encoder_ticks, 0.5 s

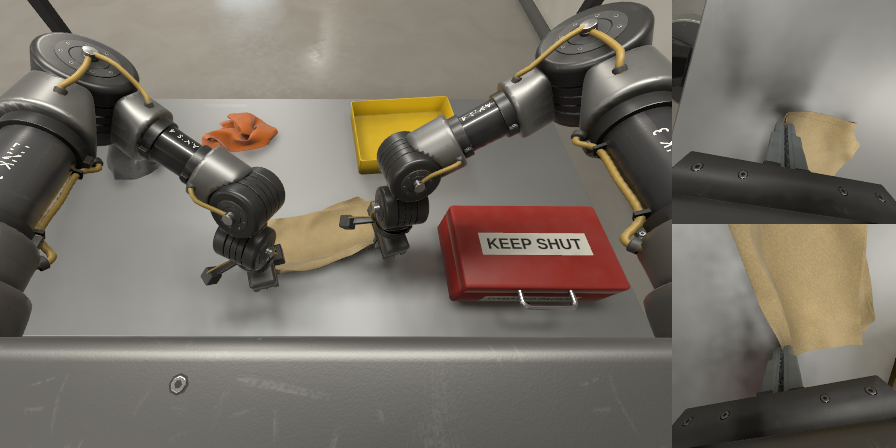R joints 88 9 -126 113 -56 -24 84, 420 -99 40, 15 4 -99, 95 26 15, 2. L joints 84 11 -125 127 -69 -33 -51, 352 148 40, 14 4 -99, 95 26 15, 3. Torso joints 797. Base. Head 0 61. Camera 116 0 675, 48 0 -87, 0 -100 0
3048,2154,619,3336,1410,1775,3008,2,2998,2176,630,3488,1260,1678,1471,3,797,0,0,2048,2049,2742

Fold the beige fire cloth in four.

3020,2153,606,3350,1415,1721,3018,0,2968,2146,609,3487,1243,1631,1516,0,797,0,0,2048,2048,2742
